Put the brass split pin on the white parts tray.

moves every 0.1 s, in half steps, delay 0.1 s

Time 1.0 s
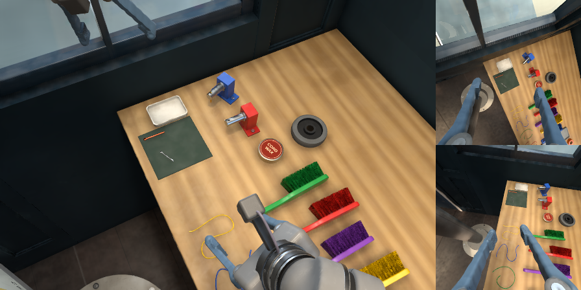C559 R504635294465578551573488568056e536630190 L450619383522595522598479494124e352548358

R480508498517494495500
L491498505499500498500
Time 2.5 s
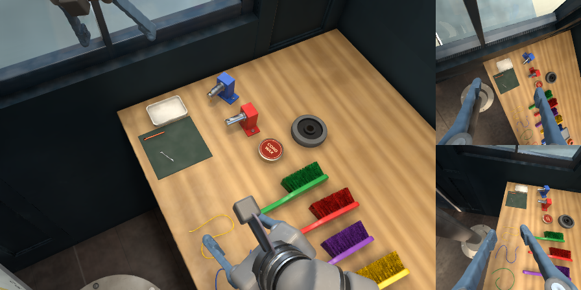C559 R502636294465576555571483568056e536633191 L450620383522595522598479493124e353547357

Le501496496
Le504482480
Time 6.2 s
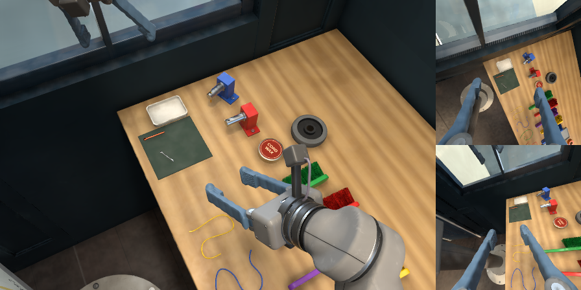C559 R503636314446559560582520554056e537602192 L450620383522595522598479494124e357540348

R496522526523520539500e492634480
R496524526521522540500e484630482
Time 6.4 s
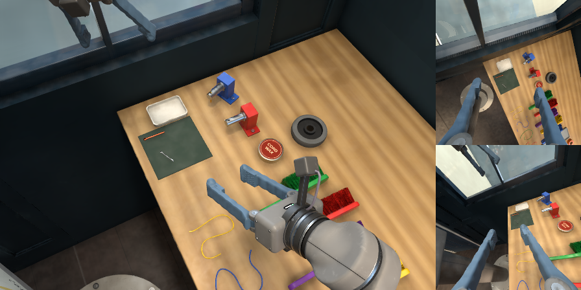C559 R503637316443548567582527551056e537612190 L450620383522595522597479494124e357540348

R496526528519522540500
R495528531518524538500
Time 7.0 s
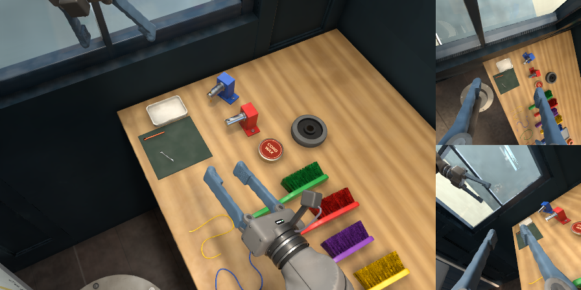C559 R502645325448517584578549539056e532641187 L450620383522595522598479494124e357540348

R486544557506528540500
R485546561504528541500
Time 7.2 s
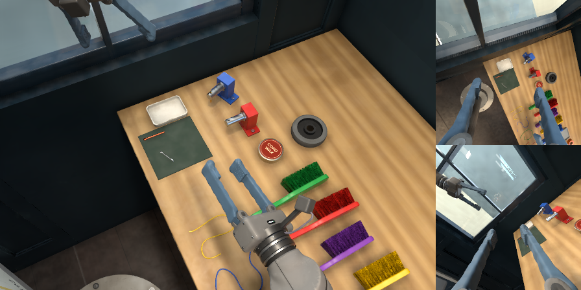C559 R501649329453509588575557534056e529649188 L450620383522595522598479494124e357540348

R486550565502528539500
R486554569500528540500
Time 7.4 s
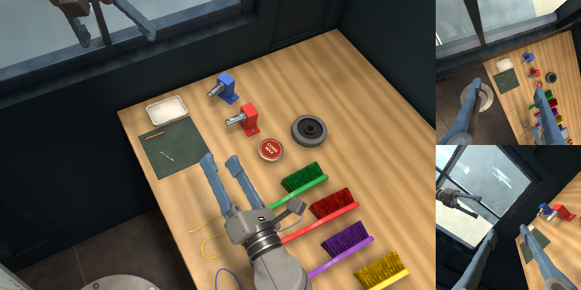C559 R499653335460502592569566529056e528656191 L450620383522595522598479494124e357540348

R486558576498526540500
R483560581496526541500
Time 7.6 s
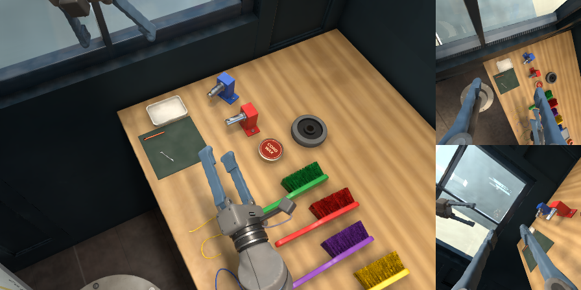C559 R498658341468497595563574524056e526661195 L450620383522595522598479494124e357540348

R480560586493526540500
R481562589489528539500
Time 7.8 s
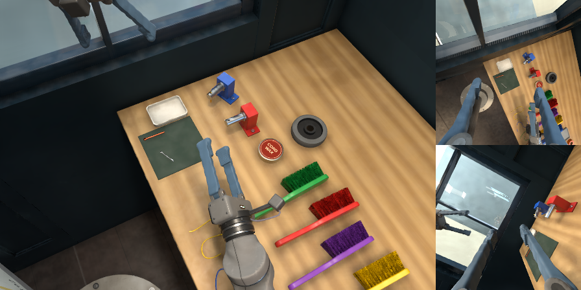C559 R496663349475494597554582519056e526666201 L450620383522595522598479494124e357540348

R481564594486528536500
R482566598481530533500
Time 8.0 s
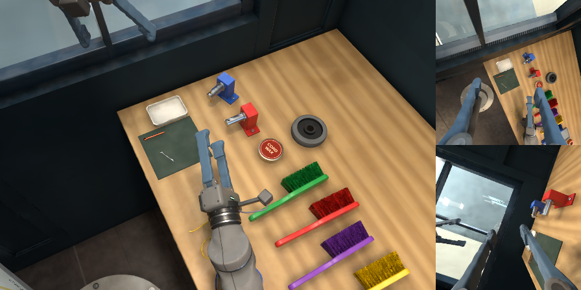C559 R494668357484494599545588513056e528668210 L450620383522595522598479494124e357540348

R481564600476530532500
R481560600473532529500
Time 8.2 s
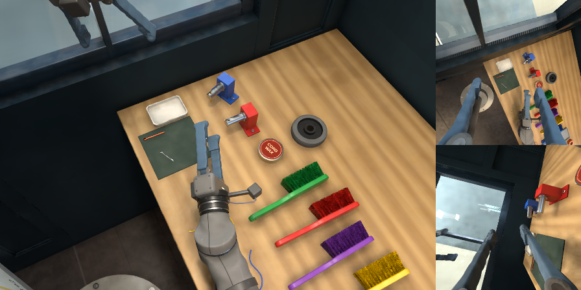C559 R493673365493498600537593505056e529670220 L450620383522595522598479494124e357540348

R481558600472532525500
R486556596471534521500
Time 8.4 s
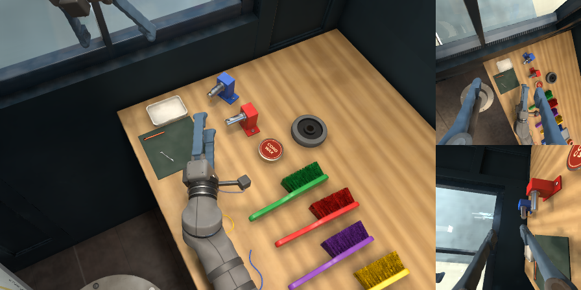C559 R491678374502505600528596495056e527674231 L450620383522595522598479494124e357540348

R491552593470536520500
R500548588470536520500
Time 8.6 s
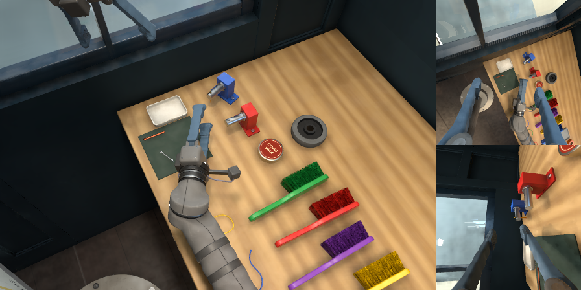C559 R490683383511513598520597485056e523677242 L450620383522595522598479494124e357540348

R506544582470536518500
R512538572473534515500
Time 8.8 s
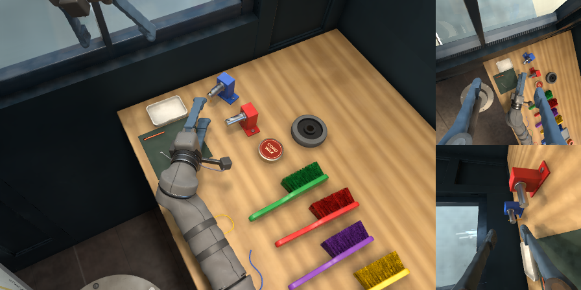C559 R490687390520522595512596475056e517680253 L450620383522595522598479494124e357540348

R511532557476530511500
R509524543482524510500
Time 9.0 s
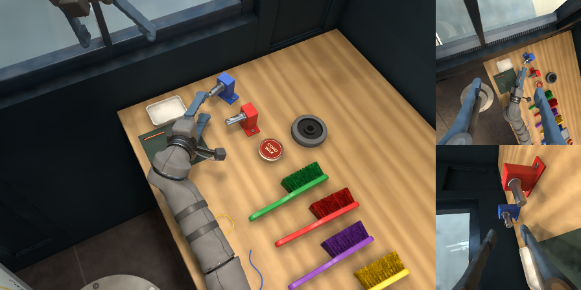C559 R490690397528531591505594466056e511682262 L450620383522595522598479494124e357540348

R508516531485518507500
R503510518491510505500
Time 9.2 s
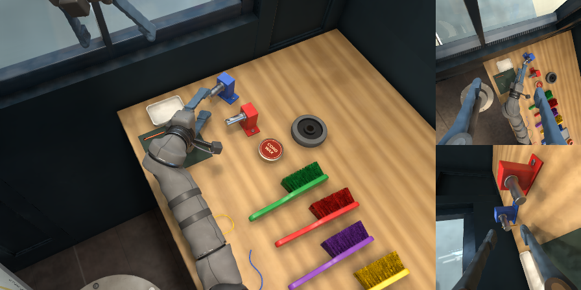C559 R491692400533536587500592461056e506683268 L450620383522595522598479494124e357540348

hold
hold
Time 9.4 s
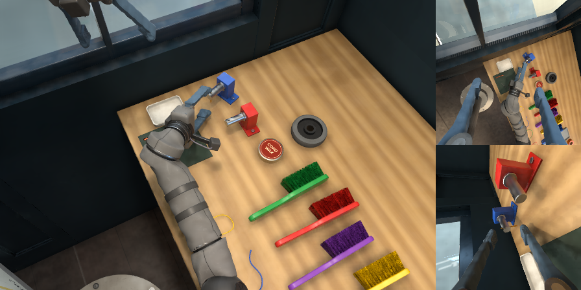C559 R491693402536539585498591459056e503683272 L450620383522595522598479494124e357540348

hold
R505510524
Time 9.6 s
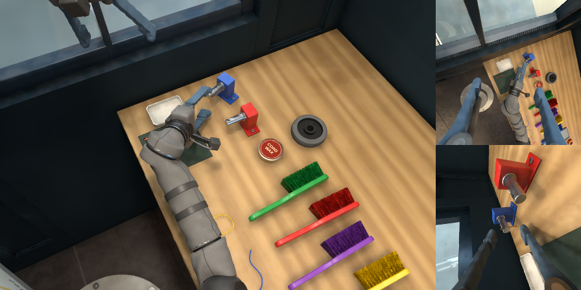C559 R492693402536539585498591459056e503683272 L450620383522595522598479494124e357540348

R509520543
R514522552
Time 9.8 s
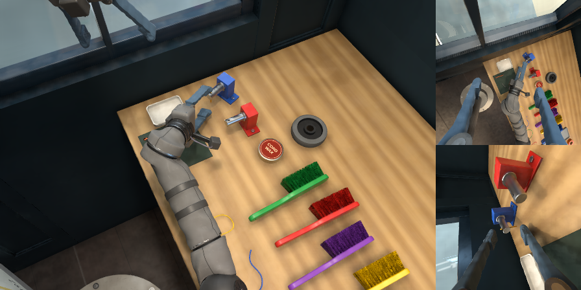C559 R492694404536539585498591459056e503683273 L450620383522595522598479494124e357540348

R514518546
R512510532
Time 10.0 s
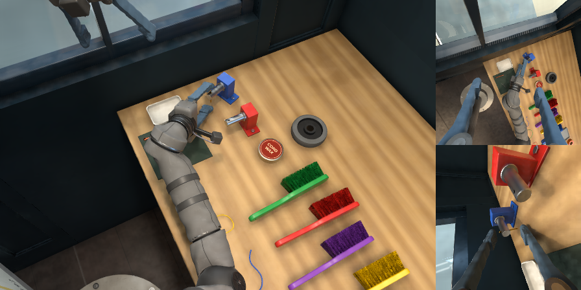C559 R493696409536539585498591459056e502682276 L450620383522595522598479494124e357540348

R508504520
R505500511
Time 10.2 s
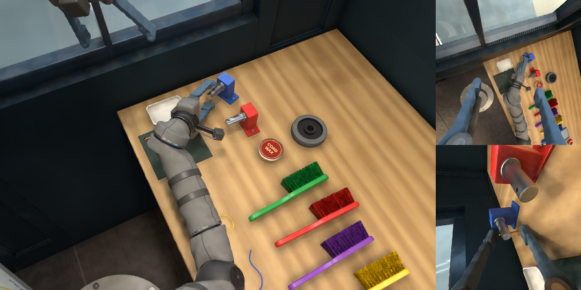C559 R494697411536539585498591459056e501680278 L450620383522595522598479494124e357540348

R502498506500500500495
R499494503498498494500
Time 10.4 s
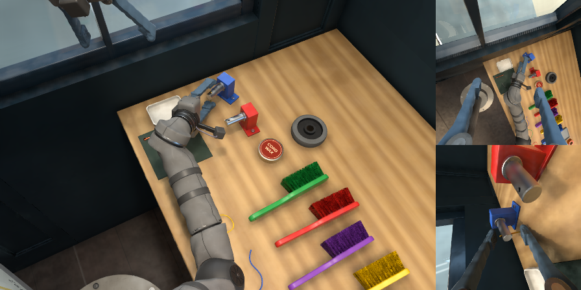C559 R495697412536539585498591459056e501680279 L450620383522595522598479494124e357540348

R496488499497496490488
R494486500496494487500
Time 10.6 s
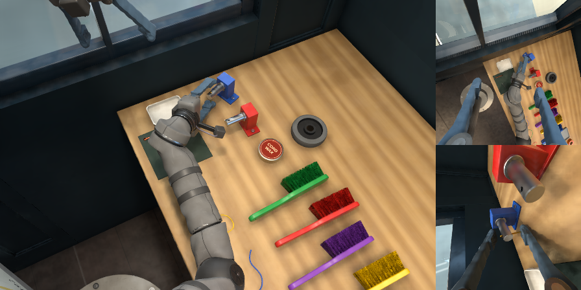C559 R495696412536539585500591458049e501680279 L450620383522595522598479494124e357540348

R494488500493494485492
R493492498493494485500
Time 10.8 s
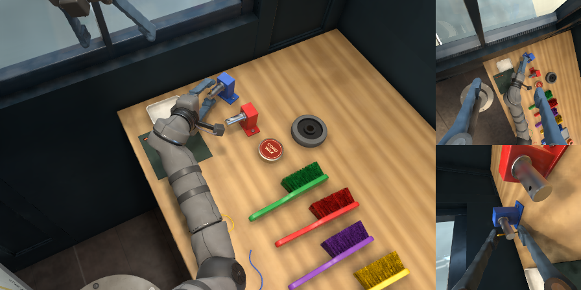C559 R494695412536539585504590457039e502679280 L450620383522595522598479494124e357540348

R493496498494494487492
R495498497495494491500
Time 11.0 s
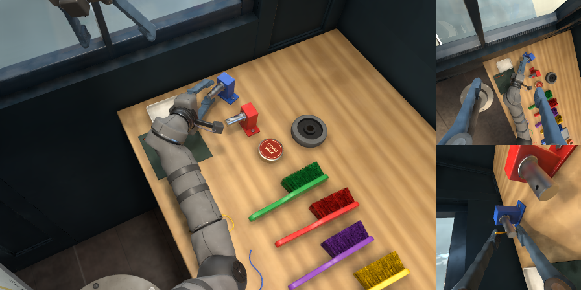C559 R493695412536539585509589455031e502678280 L450620383522595522598479494124e357540348

R495498497
R497500497
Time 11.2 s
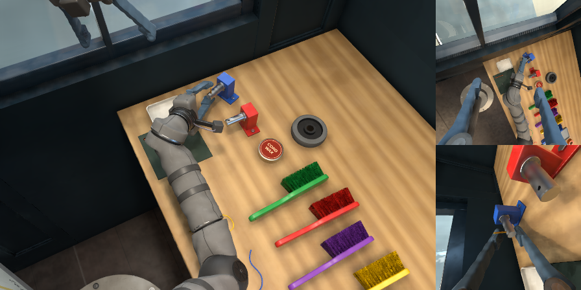C559 R493695412536539585512588454029e503678280 L450620383522595522598479494124e357540348

R499502496
hold
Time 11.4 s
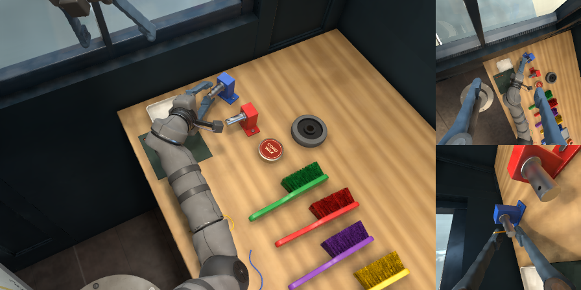C559 R493695412535539585512588454028e503678280 L450620383522595522598479494124e357540348

R501502497
R511502495
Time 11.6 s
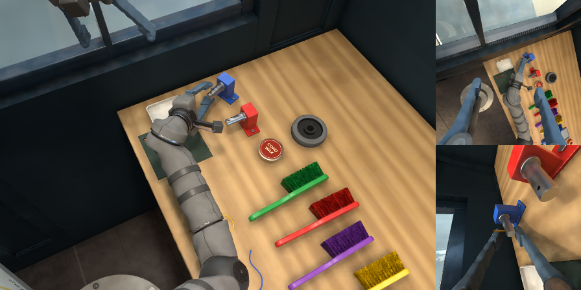C559 R493695412535539585513588454028e503678280 L450620383522595522598479494124e357540348

R520502492499500498500
R522500489492494488500
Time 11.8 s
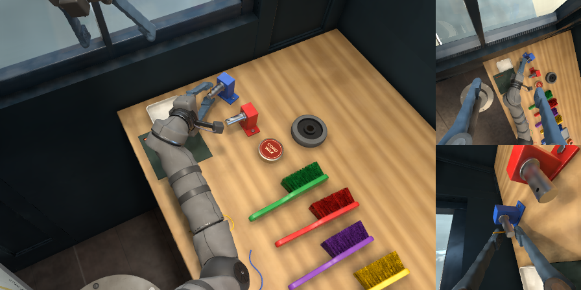C559 R494695411535539585513588454028e503678280 L450620383522595522597479494124e357540348

R516500491482488476500
R517498488475484468500e538460509
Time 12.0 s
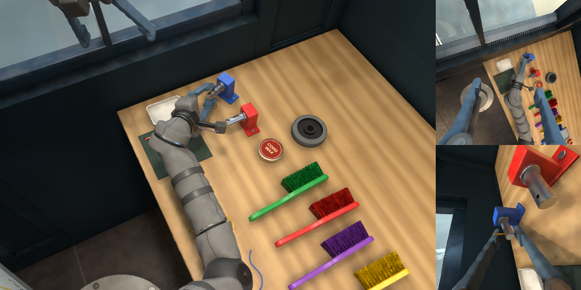C559 R494695410535540585517586452028e505677279 L450620384522595522597479494124e357540348

R517496488473482466500e539456511
R517494488471480467500
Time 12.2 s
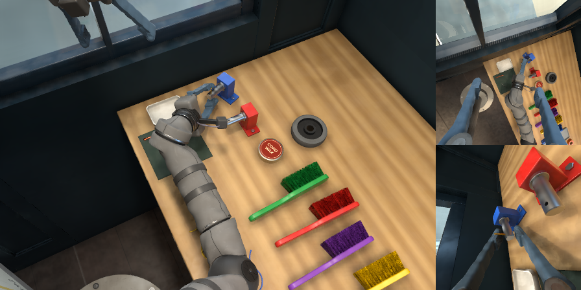C559 R495695410534543583528580447029e507674280 L450620384522595522597479494124e357540348

R518494490471480467500
R518490490471480467500
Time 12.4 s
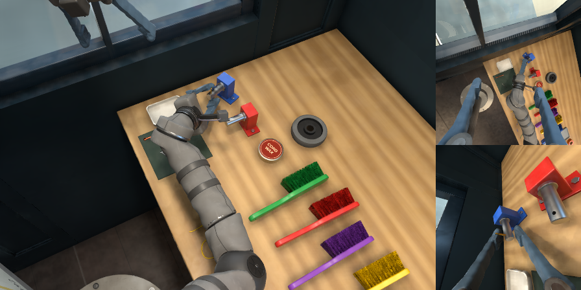C559 R496695409533547582539572443029e511670281 L450620384522595522597479494124e357540348

R520488490473478466500
R520486490474478468500
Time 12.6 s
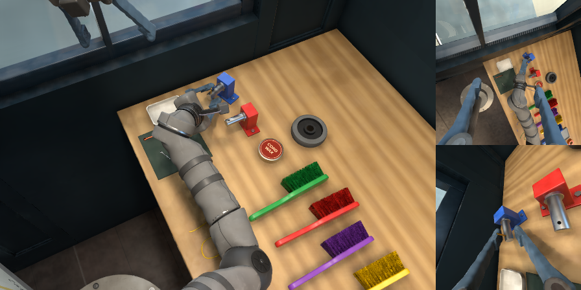C559 R496694409533550580550562440029e513667282 L450620384522595522597479494124e357540348

R522484491474476468500
R522480491474476470500
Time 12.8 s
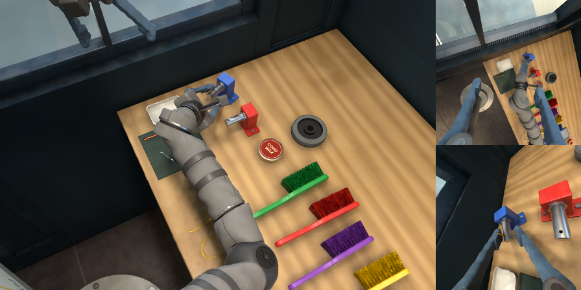C559 R497694408532554578560552439029e515663283 L450620384522595522598479494124e357540348

R522480491474476470500
R516488491474476470500
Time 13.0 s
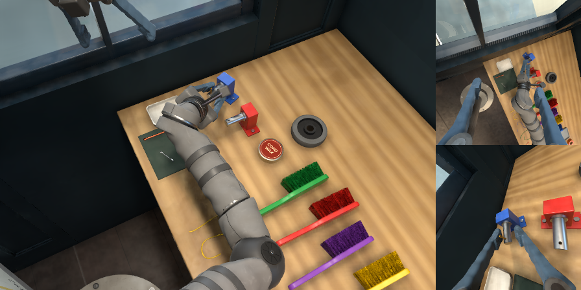C559 R498691408531557576569542441029e517659284 L450620383522595522597479494124e357540348

R515490493474474470500
R513492496472472471500
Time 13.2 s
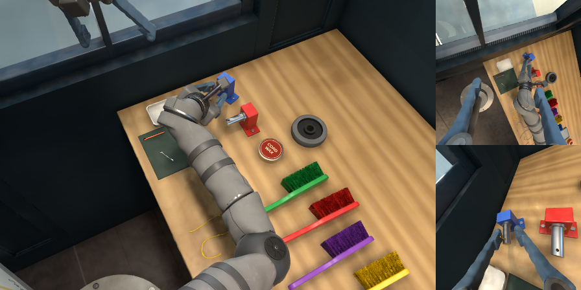C559 R499690407531560574577530444029e519655285 L450620384522595522597479494124e357540348

R511492496472472471500
R510492497474470470500
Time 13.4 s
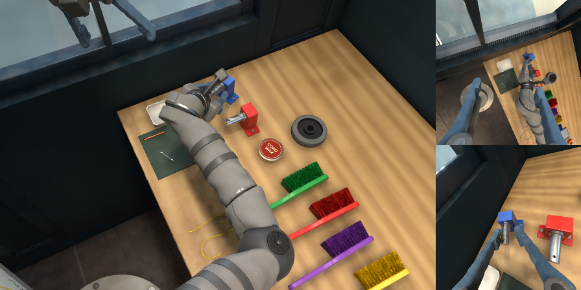C559 R499690407529563572584519449030e520651287 L450620384522595522598479494124e357540348

R510492497475472472500
R511494496481480481500
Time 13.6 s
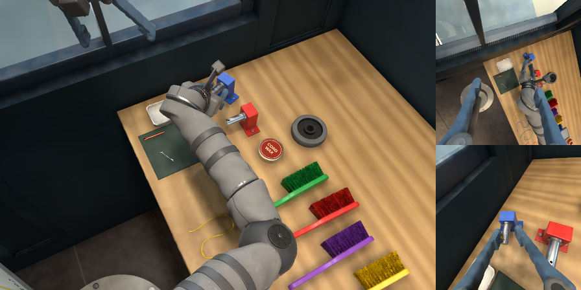C559 R499689407528566570589508456030e521647288 L450620384522595522598479494124e357540348

hold
hold
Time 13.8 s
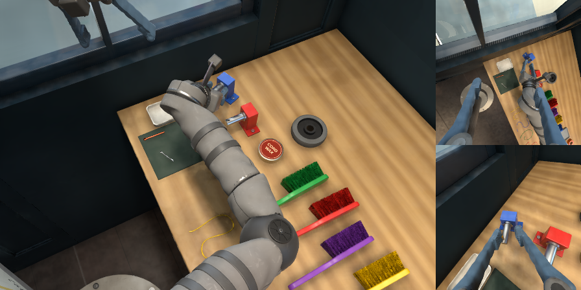C559 R499688408528568568592502461030e521644290 L450620384522595522597479494124e357540348

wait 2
R510500497
R506500498499502498486
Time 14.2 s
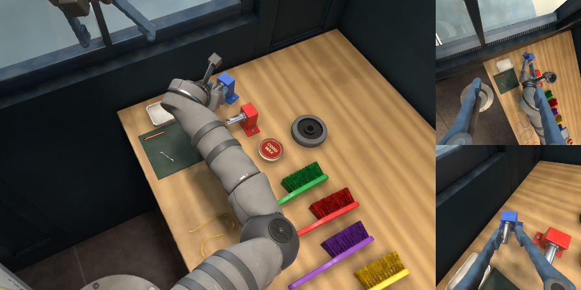C559 R499688407527568568592501462030e521643290 L450620384522595522597479494124e357540348

hold
hold
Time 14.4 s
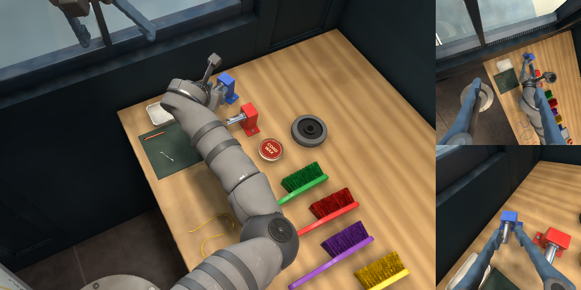C559 R499688407528568568592501462029e521643290 L450620383522595522597479494124e357540348

hold
hold
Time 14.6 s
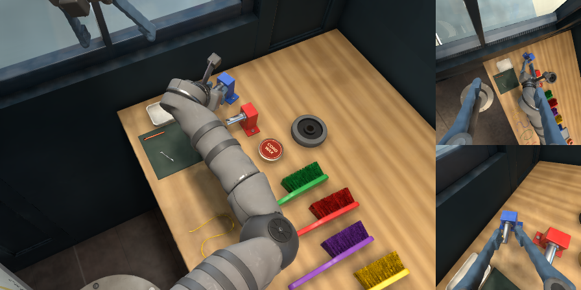C559 R499688408528568568592501461028e521643290 L450620383522595522597479494124e357540348

hold
hold
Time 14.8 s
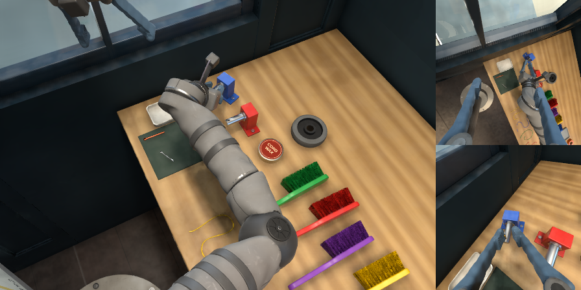C559 R497688408527568568592501462018e521643290 L450620384522595522597479494124e357540348

R510502499
R506502500499502496482
hold
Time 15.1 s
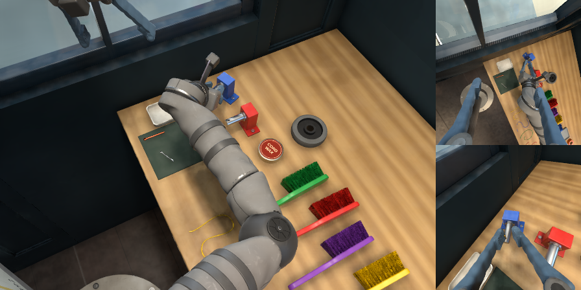C559 R497688408527568568592501462018e520643290 L450620384522595522597479494124e357540348

hold
R520500496
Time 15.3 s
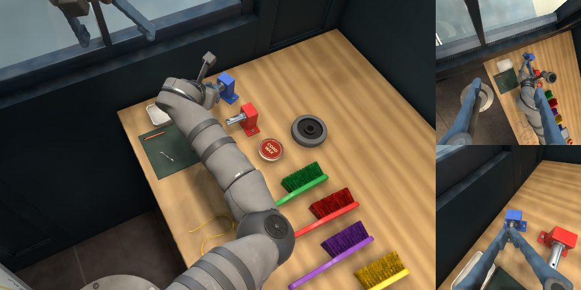C559 R496688408527568568593501462001e520644291 L449620384522595522597479494124e357540348

hold
R510500499
R503500503
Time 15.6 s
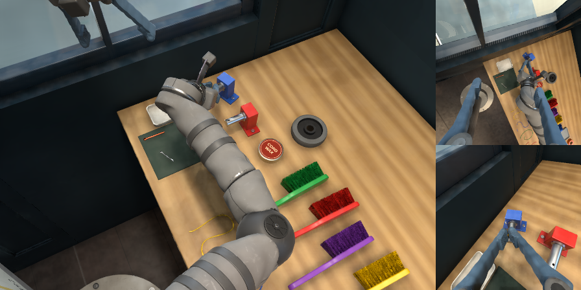C559 R496688408527568568593501462001e520644291 L450620384522595522597479494124e357540348

R501496504
R501492504
